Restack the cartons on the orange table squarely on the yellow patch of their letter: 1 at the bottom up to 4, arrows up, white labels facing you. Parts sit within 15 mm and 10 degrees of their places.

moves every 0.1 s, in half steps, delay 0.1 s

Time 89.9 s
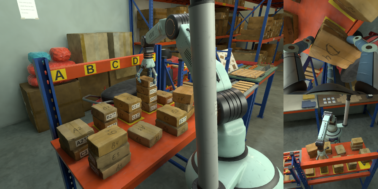C521 R508581527499600501432499573094t500444647i549526646m453525646e539499448

R497470496t500494499i504503500m496503500
R490452488500492500500t500484500i514509500m484511500
R478444476500480500500t500478499i522514499m477515499
R461448456498462499500t500472494i524515494m474517494
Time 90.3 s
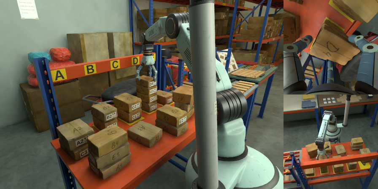C521 R507573525499600500429499570119t500432647i559533647m442532647e539496445

R443458438498444499500t500483495
R427480421500430500500m492505496
R416500409500420500500t500496498
R412514403500416500500
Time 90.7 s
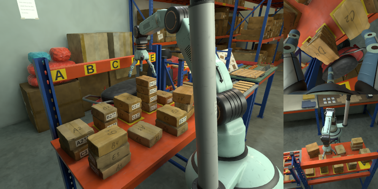C521 R494566510500600500405500531142t500410642i578545641m421545641e536490435

R412520403500416500500t500499499
R413526405497416501500t500501500
R413530405497418501500
R413532405499418502500
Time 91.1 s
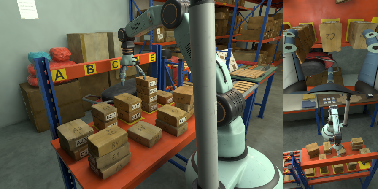C521 R475571489500600500405500468142t500409641i579545641m421545641e531488426

R414530404499416502500
R414532404500416500500
R413532405500418500500
R413532405497416501500
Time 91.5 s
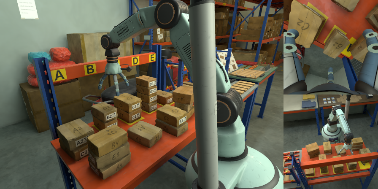C521 R456578467500600501444501417142t500409641i579545641m421545641e523490421

R415530406497418501500
R415532406499418502500
R413532405499416502500
R415532406499418502500
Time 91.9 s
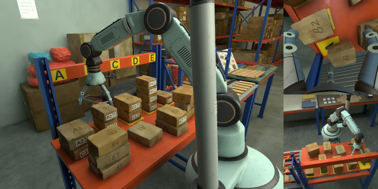C521 R437585446500600500504500400142t500409641i579545641m421545641e511496415

R418534408499420502500
R429536422499432502500
R445534439499448502500
R466528461499466502500
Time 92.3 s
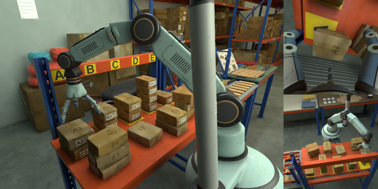C521 R420593428500600500556500417142t500409641i579545641m421545641e500505409

R481520479499480502500
R493512492
R496504498500498500500
hold
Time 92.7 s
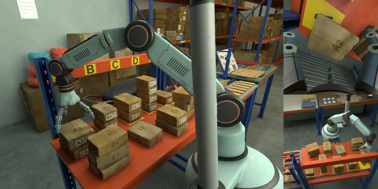C521 R417597423500600500567500426142t500409641i579545641m421545641e497507408

hold
R500512500500498500500t500505503i497499502m504498503
R501526498500496500500
R501540498500496500500i497499503m505498503
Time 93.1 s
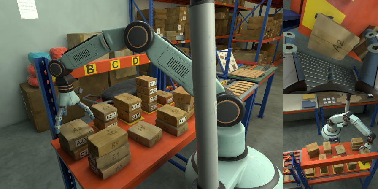C521 R416598423500600500568500427142t500411643i578545642m423544643e497508408

R501546498500496500500t500503502i497498502m505497503
R500542500i496498503m505497503
R500528500t500503502i495497503
R500514500t500503502m504498501
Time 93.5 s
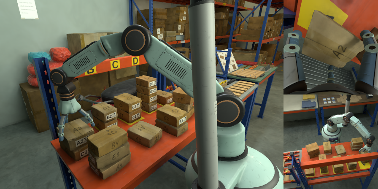C521 R416607423500600500570500428142t500415645i574543645m428541646e494511409

R500504500t500504501i495497501m505497500
Rt500504501i496498501
Rt500504500i495497500m504498500
Rt500504500i499500500m499500500
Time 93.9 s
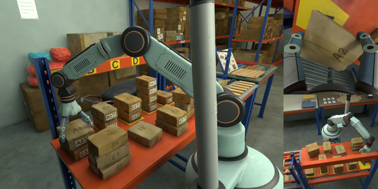C521 R417608423500600500570500428139t500422647i568539646m433538646e494511409

Rt500504500m499500500
Rt500504499i501501500
Rt500500501i497498501m503499501
Rt500503502i492495503m508496503
Rt500507502i487492503m513493503
Rt500509502i486492504m514493503
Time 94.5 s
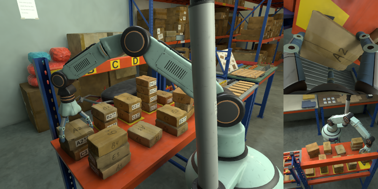C521 R416608423500600500570500428134t500425647i566538647m435537647e494511409

hold
Ri487494503m512494503
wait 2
R503486499500502500500
R506468496500506500500
R513440491500514500500
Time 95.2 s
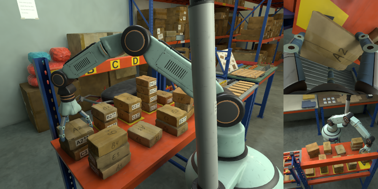C521 R417605423500600500568500427134t500425648i566538647m435537647e496509409

R525416486500524500500
R538404478500538500500
R550404471500550500500
R563422464498562499500
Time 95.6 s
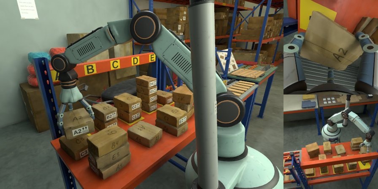C521 R425586418499600501545501411134t500425648i566538647m435537647e507497406

R572444458498572499500
R582466451498582499500
R588482448499588497500
R592492445499592497500i489493503m512493503
